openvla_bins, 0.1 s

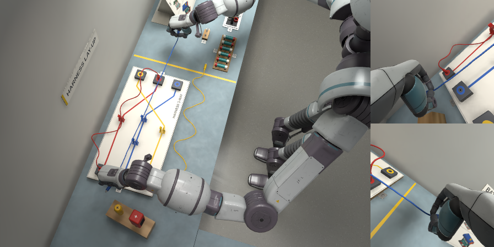R -37 -440 1724, -6 30 95, -94 -33 4, 0, tips 22 46 133, 28 64 136, 9 56 78. L -299 248 1396, -17 56 81, 94 34 -4, 0, tips 24 -47 133, 28 -66 136, 9 -55 82. Base. Camera 1495, 4 -41 -91

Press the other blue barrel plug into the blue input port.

128 128 128 128 128 128 0 128 128 128 128 128 128 128 128 128 128 128 128 128 128 128 0 128 127 127 128 128 128 128 128 128 128 128 128
